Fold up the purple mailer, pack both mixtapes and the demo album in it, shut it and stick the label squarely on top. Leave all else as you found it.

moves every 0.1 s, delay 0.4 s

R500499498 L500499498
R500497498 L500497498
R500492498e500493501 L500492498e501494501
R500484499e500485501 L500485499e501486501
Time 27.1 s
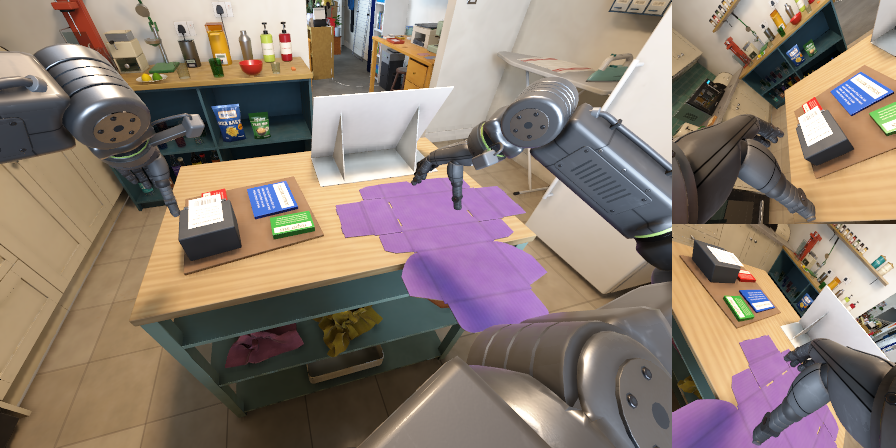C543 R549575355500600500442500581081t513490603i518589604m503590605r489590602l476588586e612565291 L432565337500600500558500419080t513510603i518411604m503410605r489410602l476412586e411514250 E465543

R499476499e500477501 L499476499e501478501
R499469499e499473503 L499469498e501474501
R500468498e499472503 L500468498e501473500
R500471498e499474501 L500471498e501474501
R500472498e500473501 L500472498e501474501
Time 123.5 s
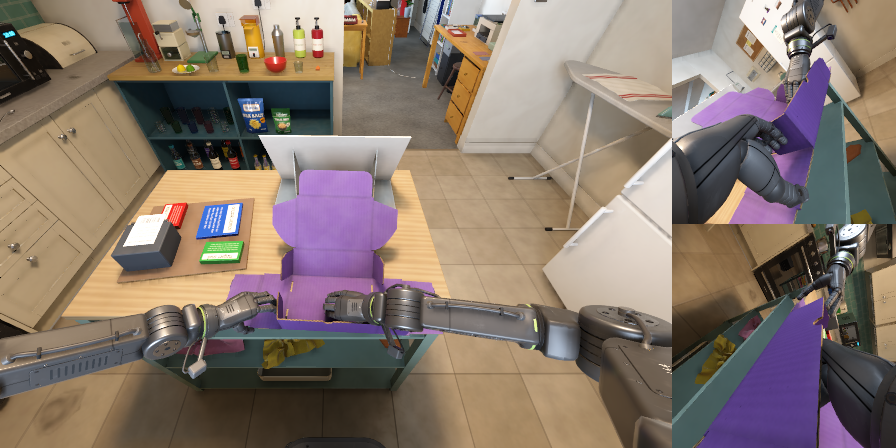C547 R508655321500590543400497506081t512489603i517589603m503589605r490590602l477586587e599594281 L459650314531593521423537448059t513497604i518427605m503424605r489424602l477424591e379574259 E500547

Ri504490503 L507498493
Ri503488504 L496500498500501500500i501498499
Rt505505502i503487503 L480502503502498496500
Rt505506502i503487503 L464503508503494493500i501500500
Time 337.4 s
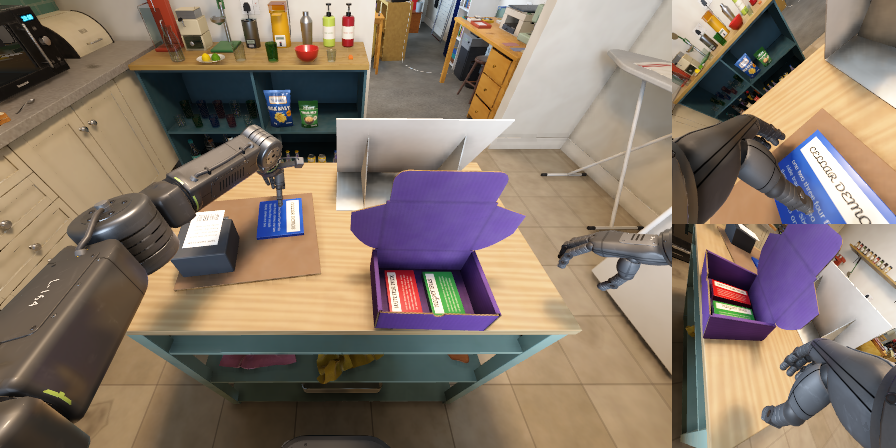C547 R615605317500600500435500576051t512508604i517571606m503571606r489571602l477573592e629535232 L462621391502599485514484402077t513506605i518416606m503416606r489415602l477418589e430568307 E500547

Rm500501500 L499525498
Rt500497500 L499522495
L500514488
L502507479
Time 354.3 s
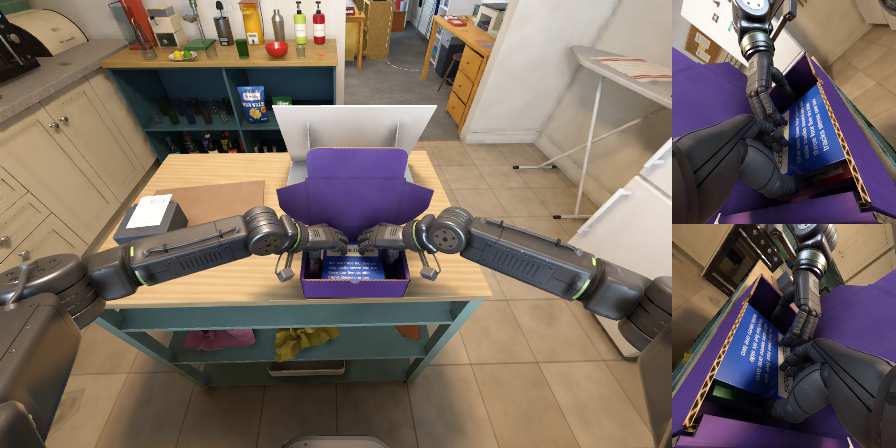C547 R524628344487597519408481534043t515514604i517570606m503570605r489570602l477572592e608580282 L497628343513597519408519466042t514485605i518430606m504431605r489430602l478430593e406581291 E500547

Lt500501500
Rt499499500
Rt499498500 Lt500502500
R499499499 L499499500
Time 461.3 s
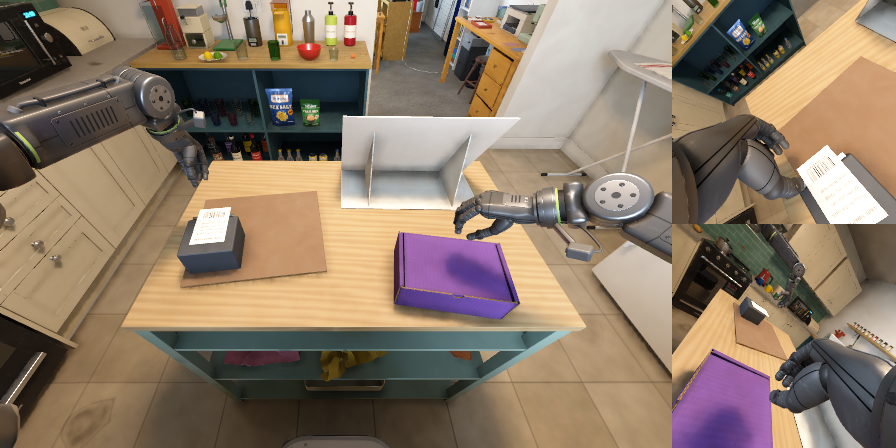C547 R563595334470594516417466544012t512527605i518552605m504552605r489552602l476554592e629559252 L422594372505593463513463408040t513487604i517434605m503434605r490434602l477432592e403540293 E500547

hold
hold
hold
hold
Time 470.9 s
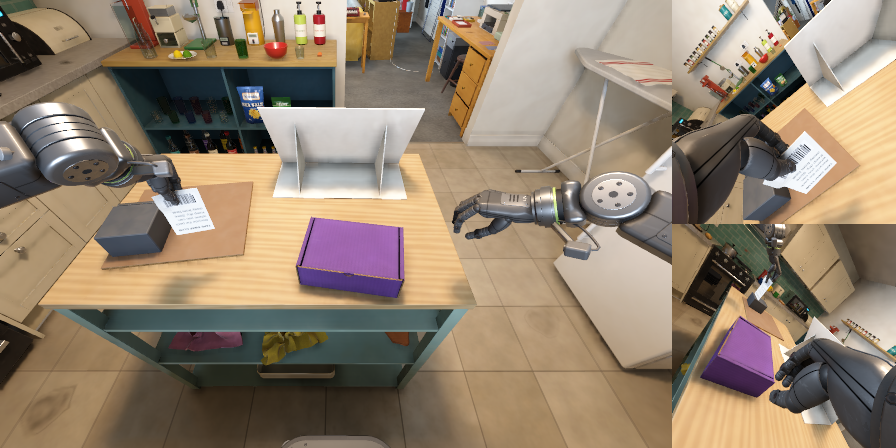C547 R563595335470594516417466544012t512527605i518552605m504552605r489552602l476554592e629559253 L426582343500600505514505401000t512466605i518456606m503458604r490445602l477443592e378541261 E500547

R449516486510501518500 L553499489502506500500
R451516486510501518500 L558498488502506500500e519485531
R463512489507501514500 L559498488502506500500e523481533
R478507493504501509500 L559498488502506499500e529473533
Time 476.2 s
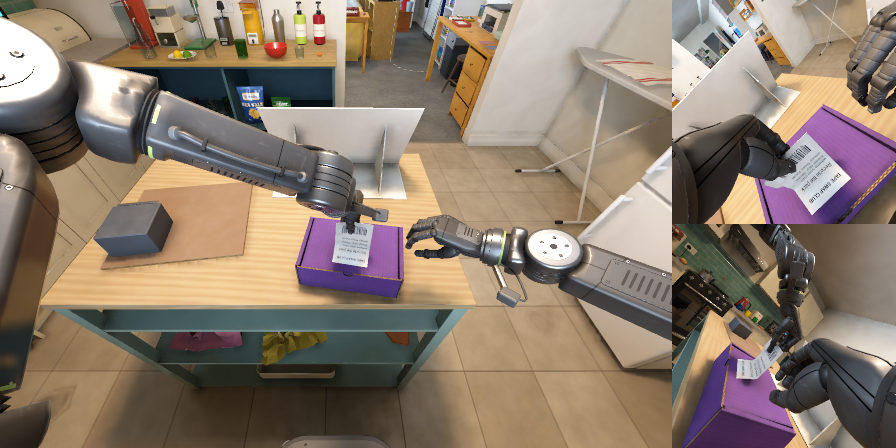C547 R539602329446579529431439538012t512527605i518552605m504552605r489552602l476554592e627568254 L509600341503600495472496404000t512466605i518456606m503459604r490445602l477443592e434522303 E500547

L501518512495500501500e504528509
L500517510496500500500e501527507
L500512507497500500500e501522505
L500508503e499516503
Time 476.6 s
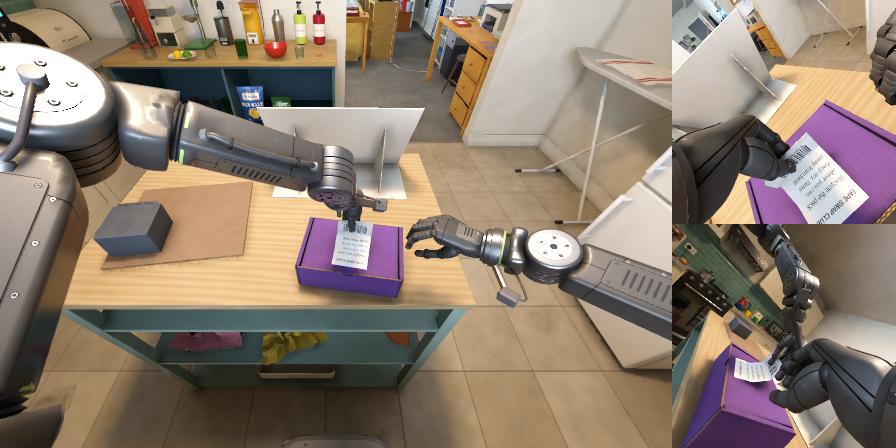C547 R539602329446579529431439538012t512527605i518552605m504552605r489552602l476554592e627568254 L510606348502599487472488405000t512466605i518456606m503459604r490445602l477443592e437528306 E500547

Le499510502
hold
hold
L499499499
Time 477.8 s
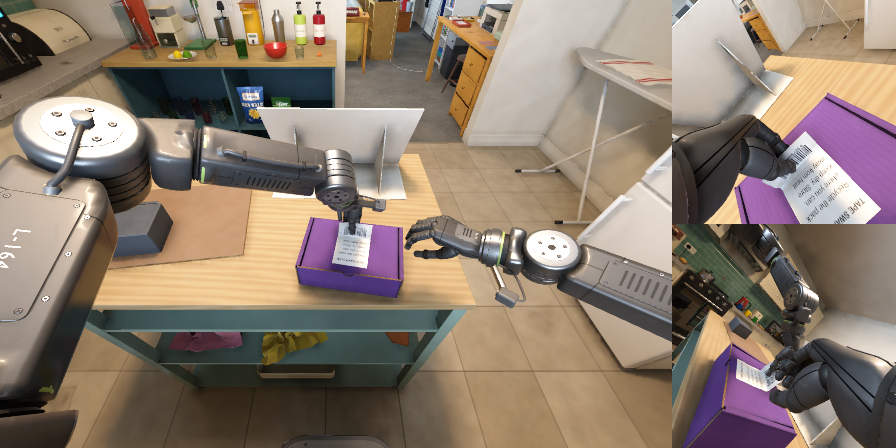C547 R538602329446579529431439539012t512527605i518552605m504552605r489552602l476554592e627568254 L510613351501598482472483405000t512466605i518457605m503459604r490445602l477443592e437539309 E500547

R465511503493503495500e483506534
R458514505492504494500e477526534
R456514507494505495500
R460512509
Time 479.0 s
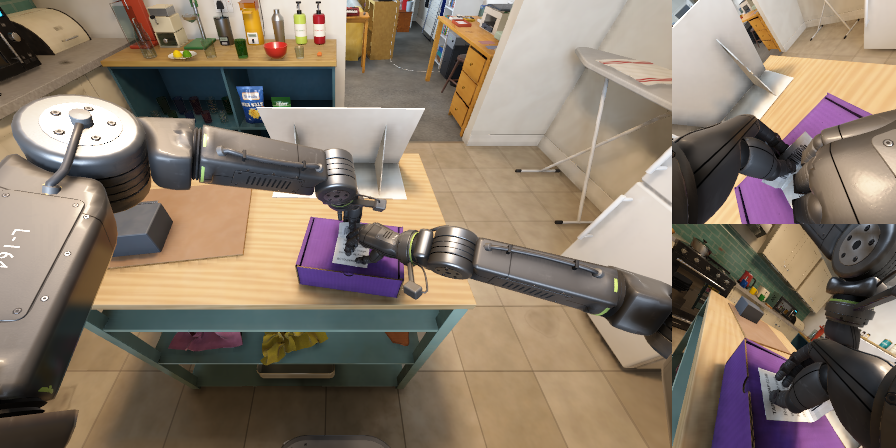C547 R511614334459589520428455553012t512527605i518552605m504552605r489552602l476554592e612577279 L511612351501598482472483405000t512466605i518457605m503459604r490445602l477443592e437538308 E500547

hold
Rt500495501
Rt500494501
hold
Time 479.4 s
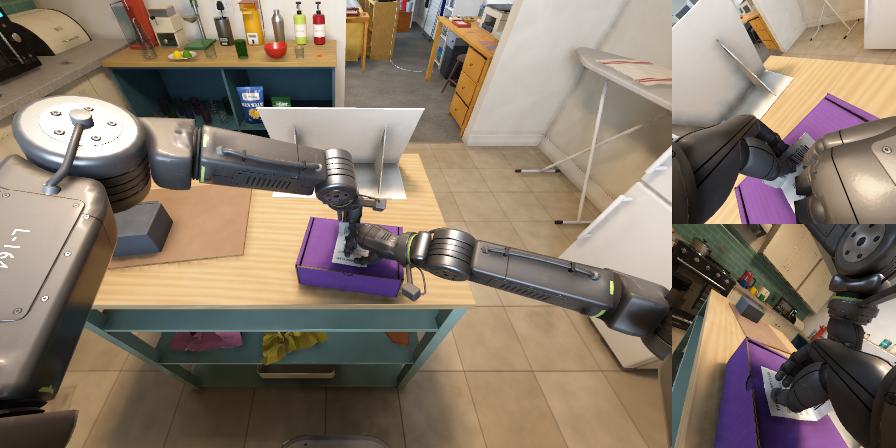C547 R510615334458589520428455553009t513530604i518552605m504552605r489552602l476554592e611578279 L510612351501598482472483405000t512466605i518457605m503459604r490445602l477443592e437539309 E500547

Rt500493502
hold
Rt500493502 Lt499496498i500498500m500498500
Rt500492502 Lt500499500i500499500m500499500
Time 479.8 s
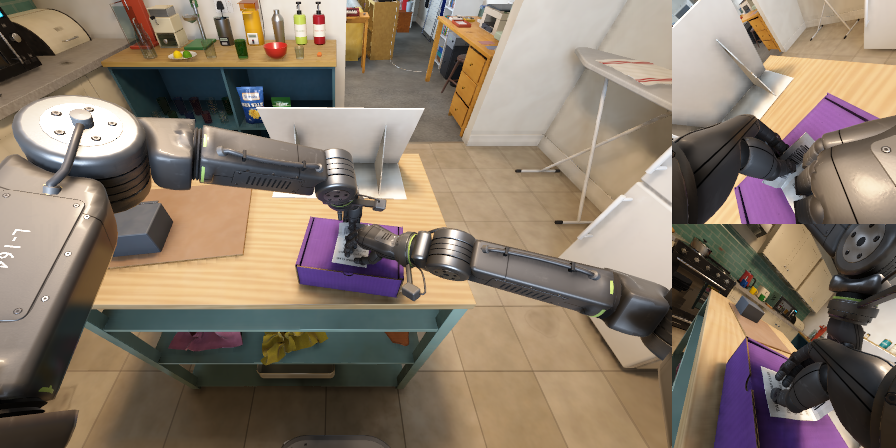C547 R510615334458589520428455553010t513530604i518552605m504552605r489552602l476554592e611578279 L510612351501598482472483405000t512466605i518457605m503459604r490445602l477443592e437539309 E500547

Lt500501500r500499500l500499500
Rt500491502 Lt500502501i500500499m500500499r500498500l500498500
Lt500503500i500499500m500499500r500497500l500497500
Lt500503500i500497500m500498500r500497500l500497500
Rt500490502 Lt500506499i500493500m500494500r500493500l500493500
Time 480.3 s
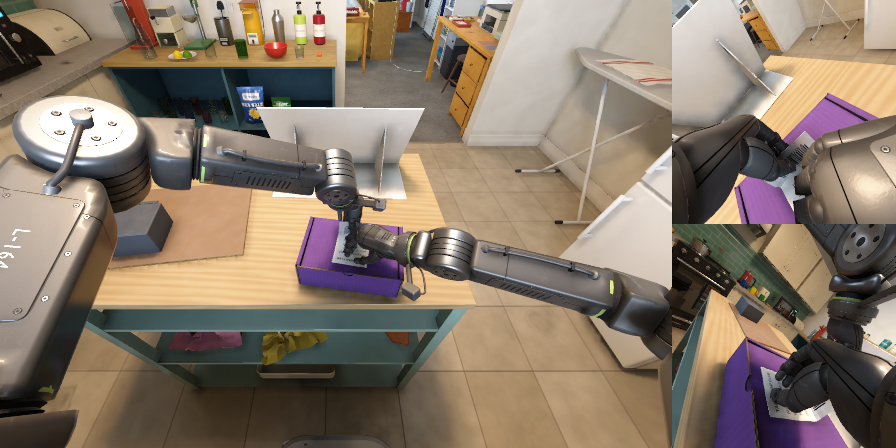C547 R510615334458589520428455553010t513529604i518552605m504552605r489552602l476554592e611578279 L510612351501598482472483405000t512466605i518455606m502457604r490445602l477443592e437539309 E500547

Lt500507500i500490500m500491501r500493500l500493500
Rt500489501 Li499489500r500496500l500496500
Lt500503500i499491500m501496501r500501500l500501500
Lr500504500l500503500
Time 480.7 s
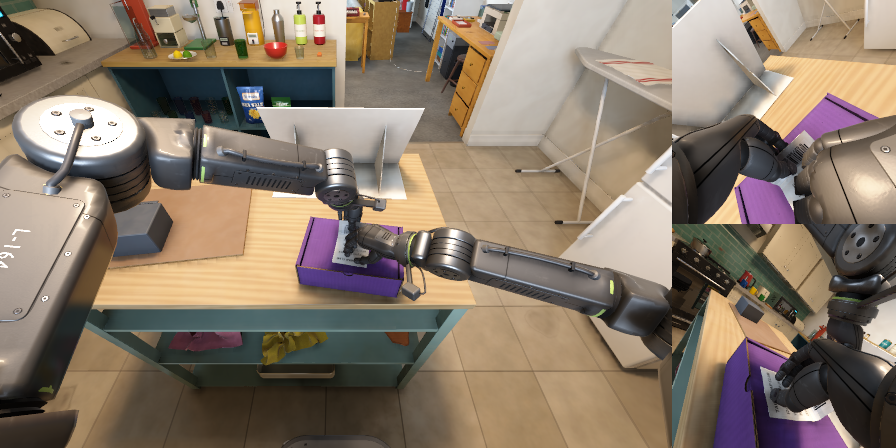C547 R510615334458589520428455553010t513529604i518552605m504552605r489552602l476554592e611578279 L510612351501598482472483405001t512469605i518454605m502455604r490442602l477441592e437539309 E500547

Rt500489502 Lm501499500r500505500l500504500
Li500503500r500505500l500504500
Li500505500r500504500l500504500
Rt500489503 Lr500504500l500504500
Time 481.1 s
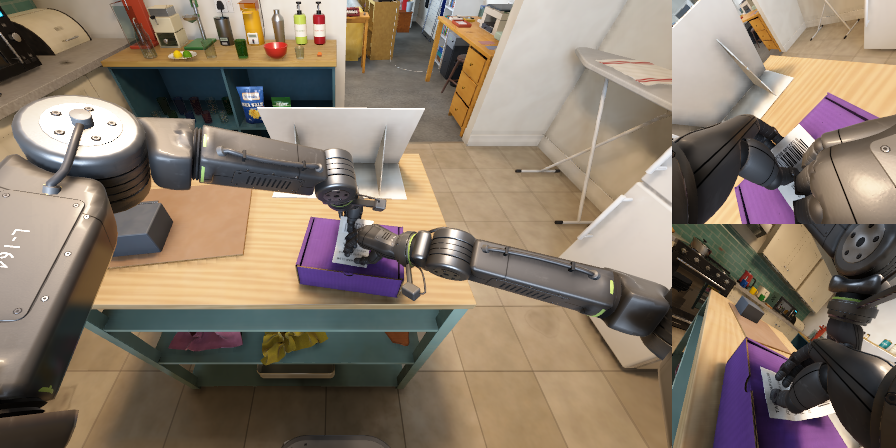C547 R510615334458589520428455553011t513528604i518552605m504552605r489552602l476554592e611578279 L511612351501598482472483405017t512475605i517444605m503447605r490437603l477435592e438539309 E500547

Rt500488503 L499500500r500503500l500504500
L500500502
L500501507
L501502511
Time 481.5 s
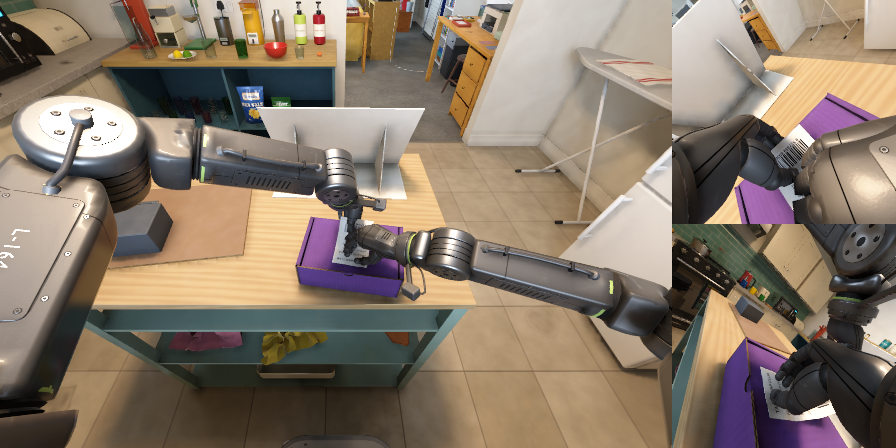C547 R510615334458589520428454553011t513528604i518552605m504552605r489552602l476554592e611578279 L511612351501598482472483405017t512475605i517444605m504446605r490443603l477440592e437539309 E500547

Rt500487502 L502502515
L502501517
L502500520
Rt499486502 L502499520
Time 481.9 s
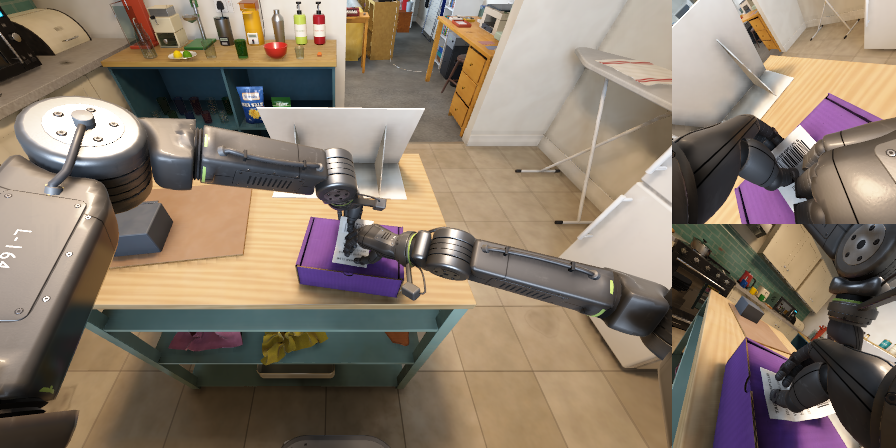C547 R510615334458589520428454553011t513528604i518552605m504552605r489552602l476554592e611578279 L511612352501598482472483405016t512475605i517446605m504446605r490446602l477444592e438539309 E500547

L502499517
L501499513
hold
L500499503
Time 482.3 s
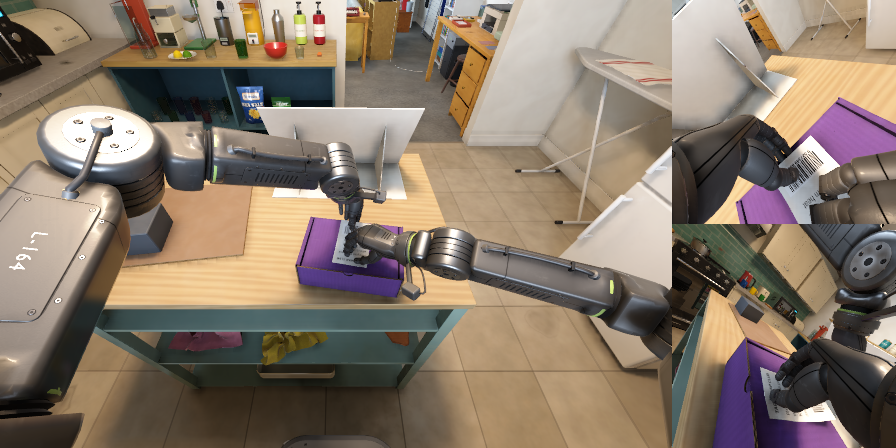C547 R510615334458589520428454553011t513528605i518552605m504552605r489552602l476554592e611578279 L511613358501598482472483405016t512475605i517446605m504446605r490446602l477444592e440542310 E500547

Rt499485501
hold
hold
hold
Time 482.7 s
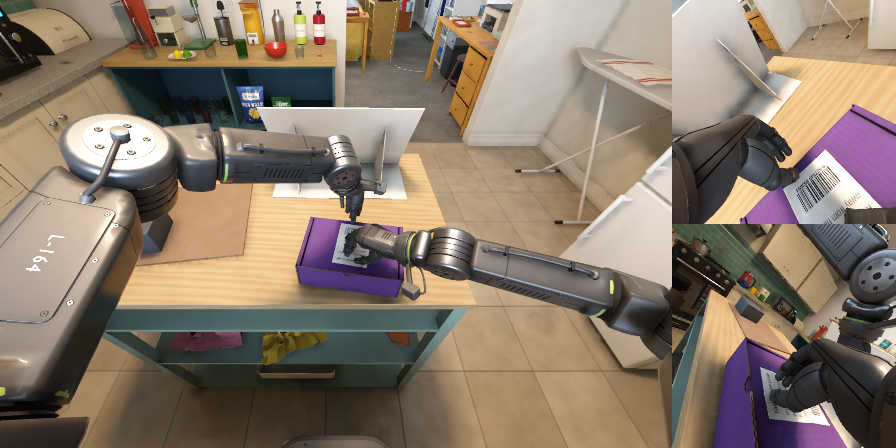C547 R510615334458589520428454553011t513528605i518552605m504552605r489552602l476554592e611578279 L512613363501598482472483405016t512475605i517446605m504446605r490446602l477444592e443544310 E500547

hold
R500499499 L499498498499500500500
R502495499 L498497497498500500500
R511492499499501499500 L496495496497500500500
R522492500498501497500t499490502 L495493495496500501500
R535494501496502495500t499495501 L495493493496500501500
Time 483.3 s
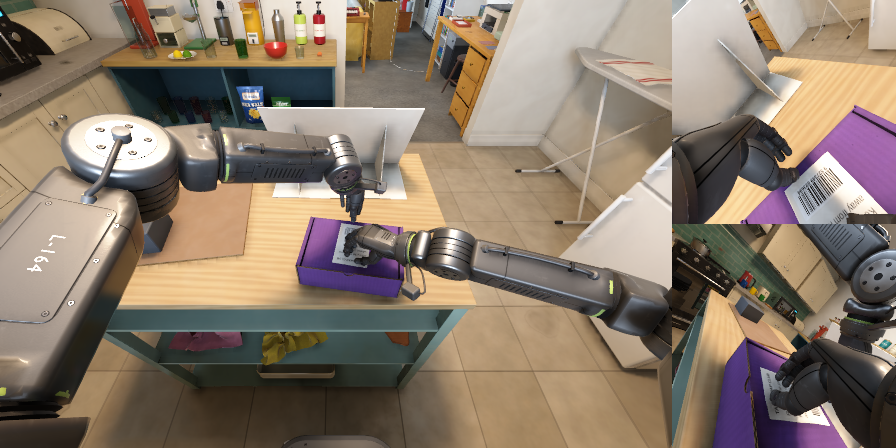C547 R510615334458589520428454553012t513527604i518552605m504552605r489552602l476554592e611578279 L512613363501598482472483405016t512475605i517446605m504446605r490446602l477444592e443544310 E500547

R543496502496502494500t500502501 L495493489496500501500
R541500502496502495500t501510499 L493496477e490490498
R533503501497502496500t501512499 L491498465498500500500e483486496
R520507500t500510498 L490500454e478483494
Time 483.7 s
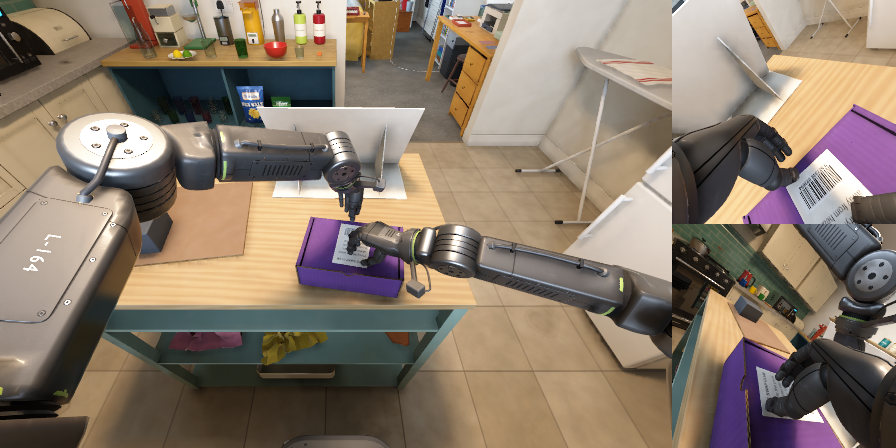C547 R513613334460589519428456554024t512516606i518552605m504552605r489552602l476554592e613575278 L511612362501598479472481406016t512475605i517446605m504446605r490446602l477444592e442543310 E500547

R509509499 L489501448
R502507500499500499500 L489501446
R499505500 L490503447
L491506452
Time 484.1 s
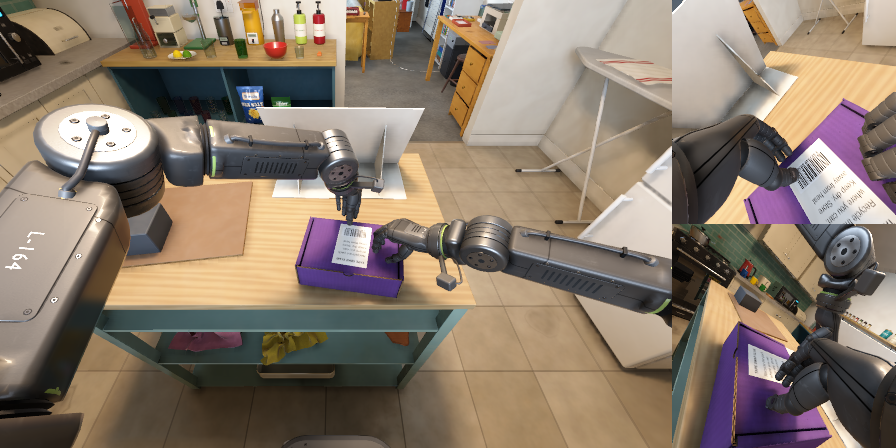C547 R527613335465592516427462557018t513522606i518552605m504552605r489552602l476554592e619567273 L509610356500597476472477407016t512475605i517446605m504446605r490446602l477444592e439540309 E500547

L493510460e490497497
L495512474
Rt500498501 L497513486
L498510496
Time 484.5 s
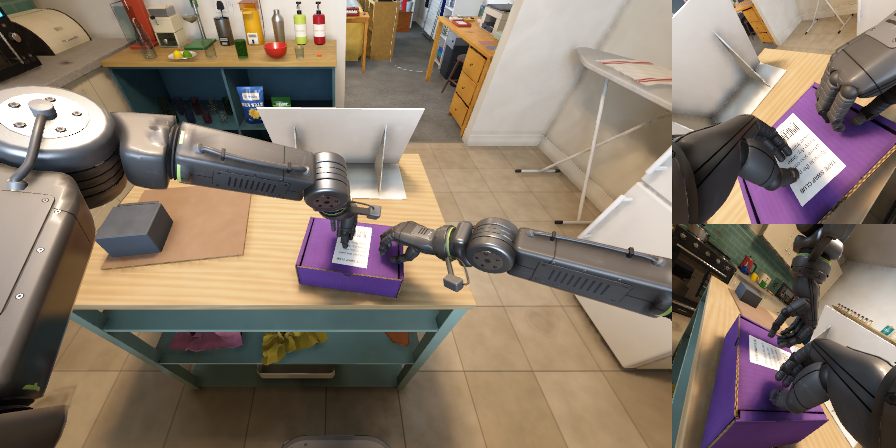C547 R529615335466593515427464558011t513528604i518552605m504552605r489552602l476554592e620566272 L507611339501597476472477407016t512475605i517446605m504446605r490446602l477444592e431536307 E500547

L499506503
R498502499t499497501 L500502511
L502500517
L503500522
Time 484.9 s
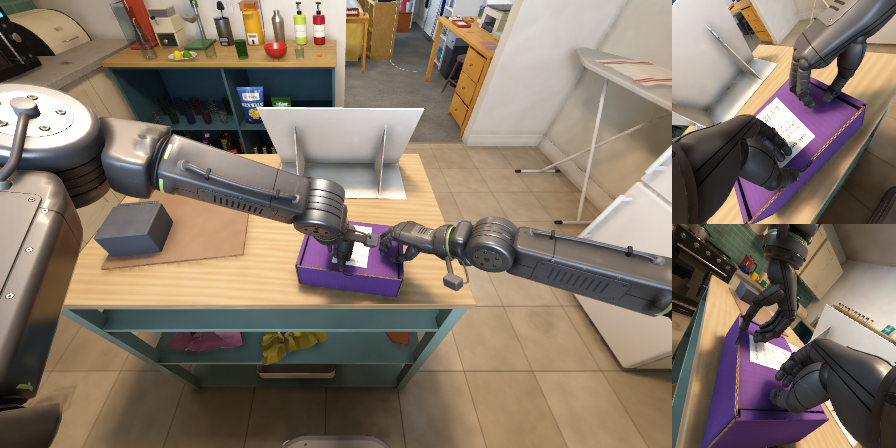C547 R529615335467593515427464558011t513528604i518552605m504552605r489552602l476554592e619566273 L505614329500597476472477407016t512475605i517446605m504446605r490446602l477444592e429535307 E500547

Rt499496501 L503500524i501499501
L503499524i501499501m500499501
L503499524e510504503
L503500525e511504503
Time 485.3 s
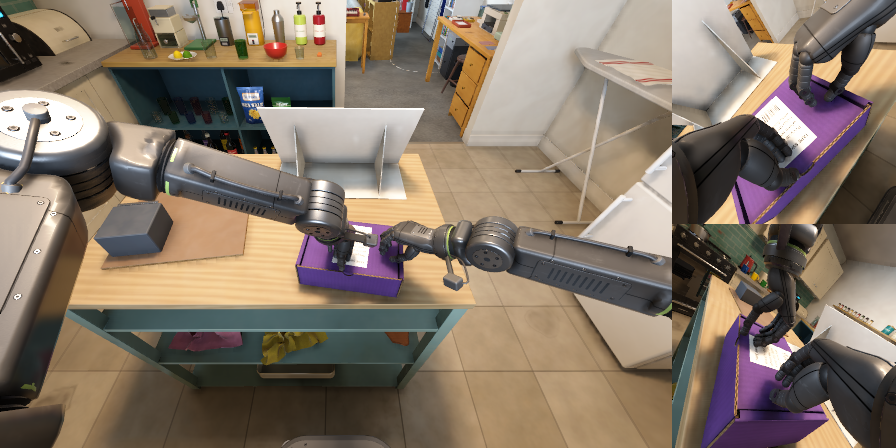C547 R529615335467593515427464558011t513528604i518552605m504552605r489552602l476554592e619566273 L505616331500597475472476407015t512475605i517447605m504447605r490446602l477444592e430537307 E500547

L503500525m499498501
Rt499495501 L502500525i500497500
L502500524i500496501
L503500523m500497502
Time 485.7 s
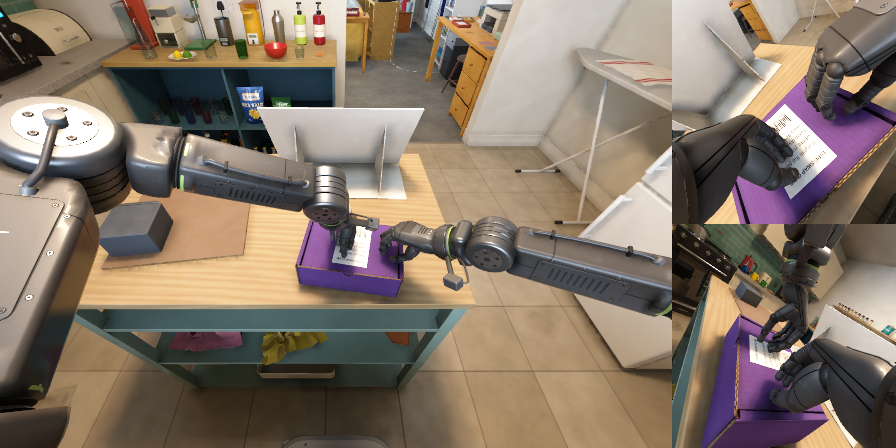C547 R529615335467593515427464558011t513528604i518552605m504552605r489552602l476554592e619566273 L507615340500597475472476407015t512475605i518448605m504447605r490446602l477444592e433538308 E500547

L503500520i500496501m500496502
Rt499494501 L501501514
L500501507
Li500496501m500495501
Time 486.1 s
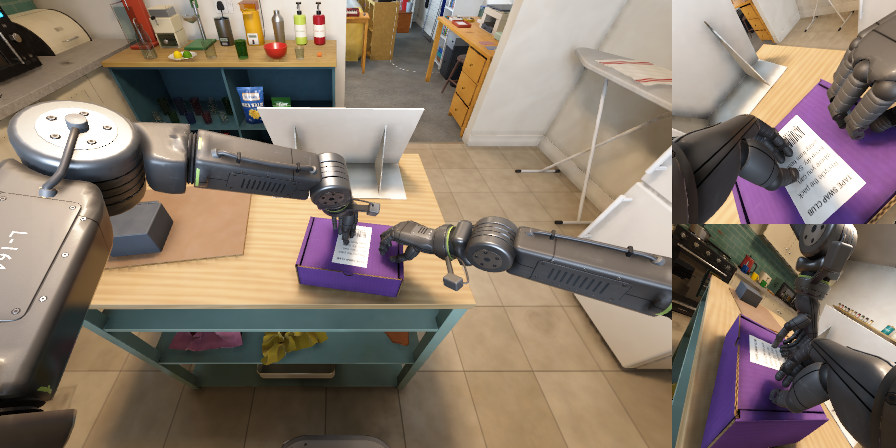C547 R529615335467593515427464558011t513528604i518552605m504552605r489552602l476554592e619566273 L508615349500597475472476407014t512475605i518448605m503448605r490446602l477444592e436540309 E500547

hold
L499501500
Rt499494501 Lm500495502
Rt499493501 Li500495501
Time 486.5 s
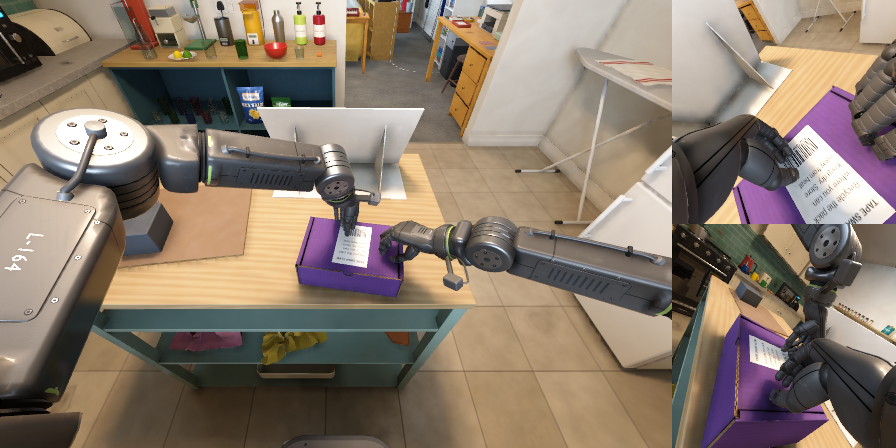C547 R529615335467593515427464558011t513528604i518552605m504552605r489552602l476554592e619566273 L509615354500597475472476407014t512475605i518447605m503448605r490446602l477444592e438542310 E500547

hold
L499499499
L500494499m501495502
Rt499493502 L500491491
L501490479i500499500e495486497
L502491464i500503500m500502499
L502494454i500504499m499504498
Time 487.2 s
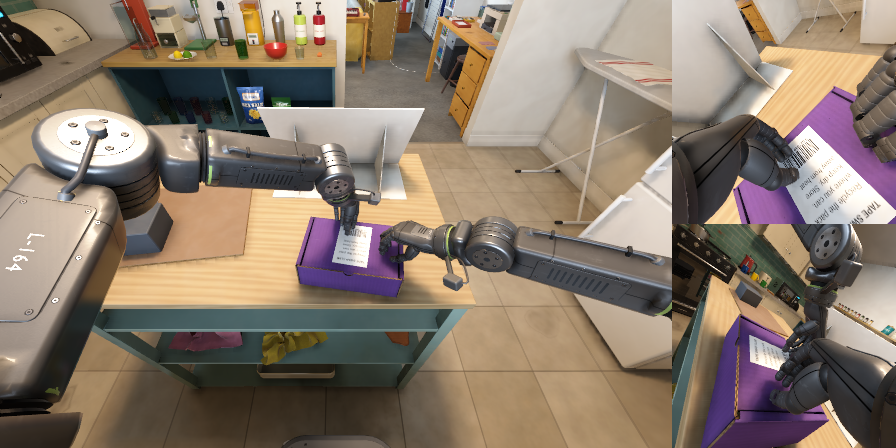C547 R529615336466593515427464558012t512528604i518552605m504552605r489552602l476554592e619566273 L509615354500597476472477407016t512475605i517446605m503446605r490446602l477444592e438542310 E500547

L501497449
Rt499492501 L501500449
L501504456m500501500
L500510469e500499500
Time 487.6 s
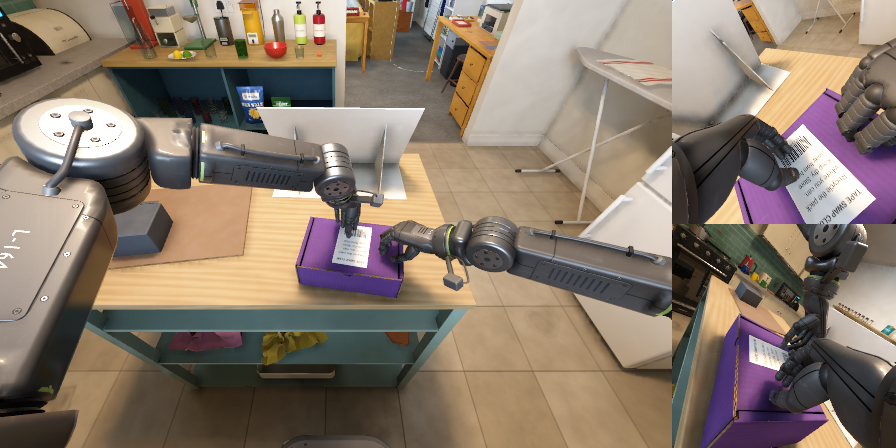C547 R529615335466593515427464558012t513528605i518552605m504552605r489552602l476554592e619566272 L509612349500597476472477407019t512475605i518443606m504442607r490446602l477444592e437538308 E500547

L499513482
L499511491
L500507499
L500503507
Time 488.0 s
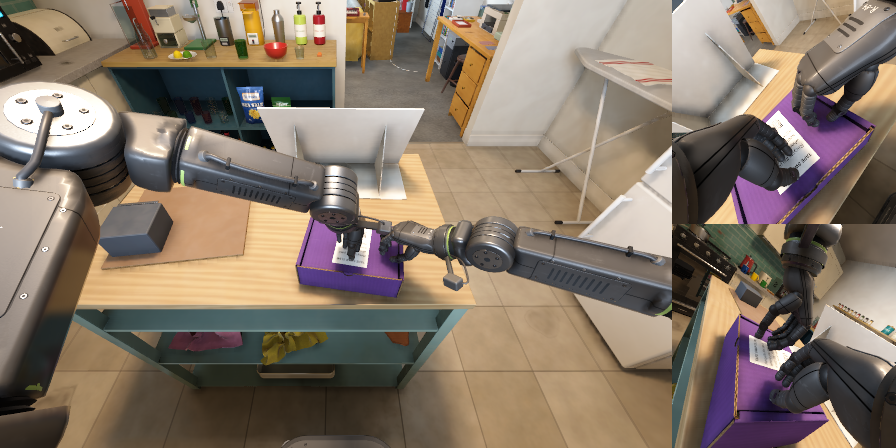C547 R529615335466593515427464558012t513528604i518552605m504552605r489552602l476554592e619566273 L510612333500597476472477407016t512475605i518447605m503446605r490446602l477444592e434535307 E500547

L501501515
L502500520
L503500523
Rt499492502 L503500524m500498501
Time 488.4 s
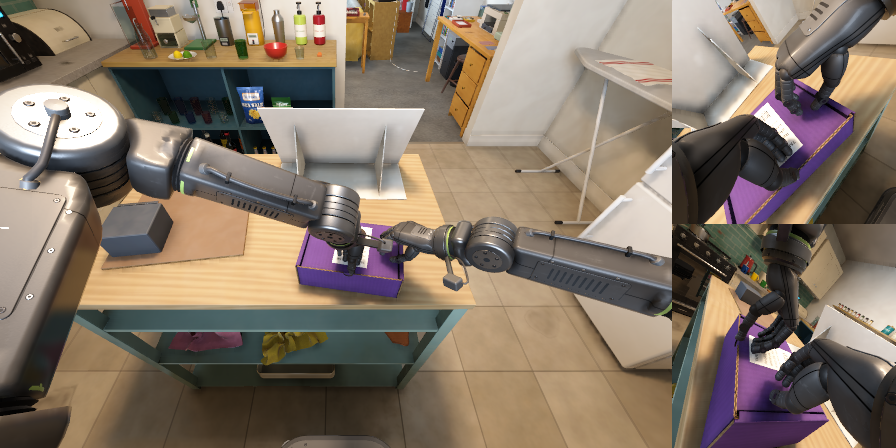C547 R529615335466593515427464558012t513527604i518552605m504552605r489552602l476554592e619566273 L510616328500597476472477407016t512475605i518447605m503446605r490446602l477444592e435536308 E500547

L503500525i500498501
L503500525
L504500525m500497501e510505502
Rt499491501 L504500525i500497501e511505502
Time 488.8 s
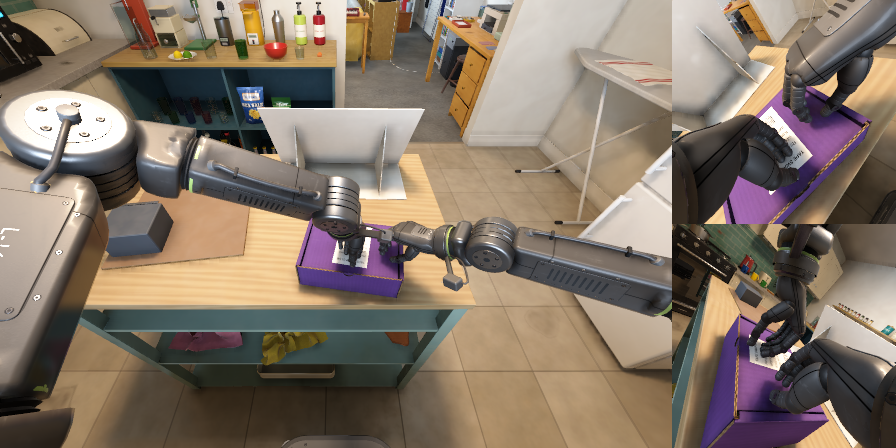C547 R529615335466593515427464558012t513527604i518552605m504552605r489552602l476554592e619566273 L511616334500597475472476407015t512475605i517448605m503448605r490446602l477444592e436537308 E500547

L503500525i500496501e511505502
L503500525m500496502
L503496520i501495501
L503491512
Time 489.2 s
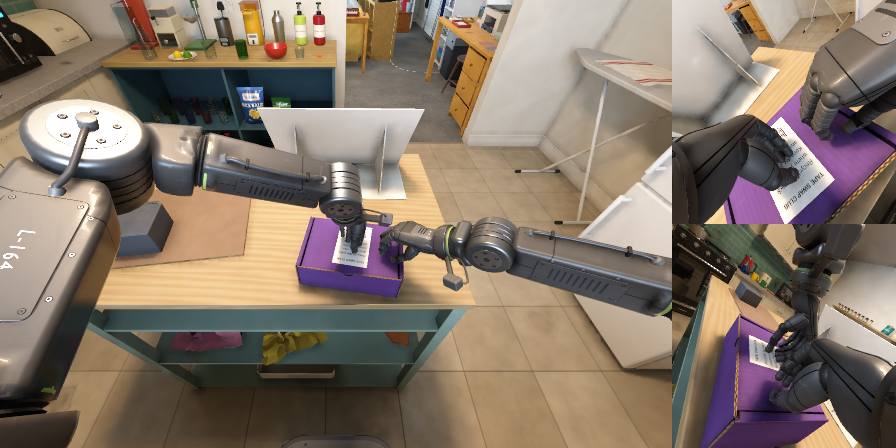C547 R529615335466593515427464558012t513528605i518552605m504552605r489552602l476554592e619566273 L512616343500597475472476407014t512475605i517448605m503448605r490446602l477444592e438540309 E500547

L503488496i501496501
L503489477i500501500m500499500
Rt498491502 L502493460m500502499
L502496450i499503499e493484496
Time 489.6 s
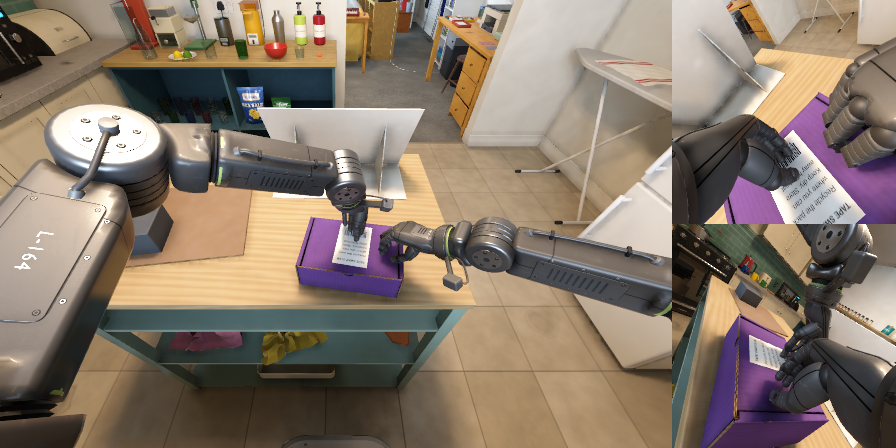C547 R529615335466593515427464558012t513527604i518552605m504552605r489552602l476554592e619566273 L514615351500597475472476407015t512475605i517447605m504447605r490446602l477444592e442541310 E500547

L502499448e494485496
L502503451e498489497
L501507461
L500511475
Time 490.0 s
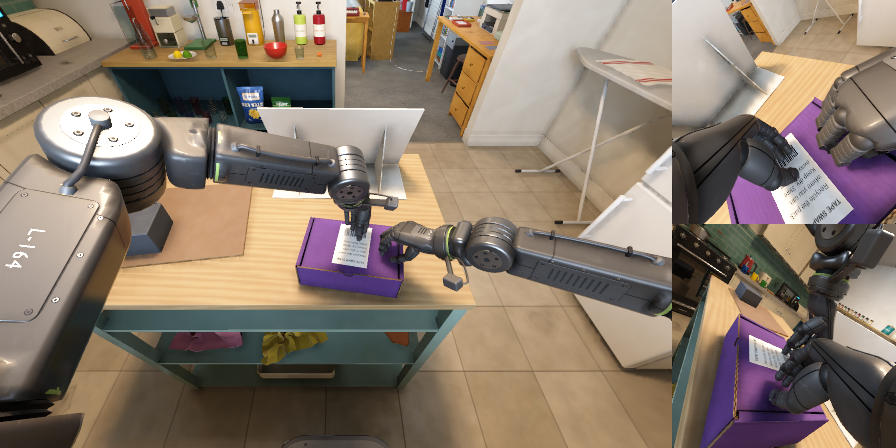C547 R529615335466593515427464558012t513527604i518552605m504552605r489552602l476554592e619566272 L515612348500597475472476407018t512475605i518444606m503444606r490446602l477444592e441538309 E500547

Rt499491501 L499512487
L499510495
L500505503
L501502511
